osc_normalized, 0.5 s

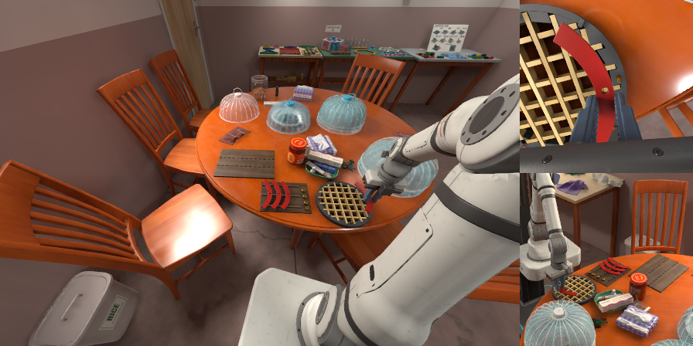R 466 -126 63, 0 1 -100, 5 -100 -1, 18. Camera 1 171 597, 66 18 -73, 26 -96 0

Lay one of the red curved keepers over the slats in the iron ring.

[0.008, -0.061, -0.072, 0.000, 0.000, 0.000, 1.00]
